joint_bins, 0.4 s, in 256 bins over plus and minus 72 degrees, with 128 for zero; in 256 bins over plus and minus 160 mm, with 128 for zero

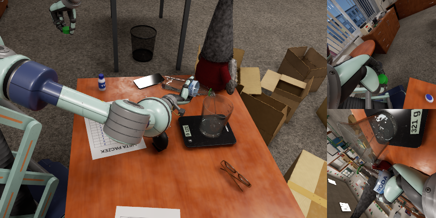R joints 66 73 -104 91 119 40 143, 633 -493 205, 84 6 54, 54 -10 -84, 19, tips 14 28 122, 21 67 124, 5 57 123, -12 62 121. L joints 126 -9 -114 87 127 -104 174, 420 -36 333, -1 -1 -100, 8 -100 0, 24, tips 14 -27 124, 23 -66 125, 7 -66 125, -10 -43 56. Torso joints 405. Camera -163 -846 866, 62 37 -70, 58 -81 9

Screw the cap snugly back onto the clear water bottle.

129 125 123 122 122 134 113 11 128 128 128 128 128 128 128 128 128 128 128 128 128 128 128 128 128 128 128 25 128 128 128 128 128 128 128 128 128 128 128 128 128
